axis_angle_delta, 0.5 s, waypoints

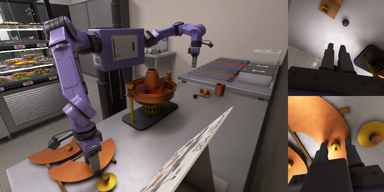R 561 -461 29, 0 0 -100, 100 4 0, 42. L 430 341 221, 1 0 -100, 46 -89 0, 14. Base. Camera 970 -562 455, -70 59 -41, 65 76 -2

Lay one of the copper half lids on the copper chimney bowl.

right position: 0.0 0.6 2.9; gripper: 0.0
base: 0.0 0.0 0.0
